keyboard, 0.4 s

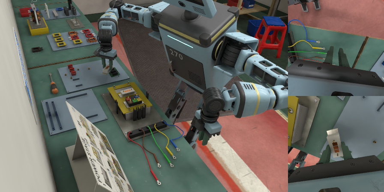R -193 817 1340, 1 100 1, -94 0 35, 33. L 268 769 716, 0 100 -1, 38 0 -93, 17. Base. Camera 911, 2 61 79, 100 -3 0

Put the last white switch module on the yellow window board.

R> d58 r13 s86 e23 x33
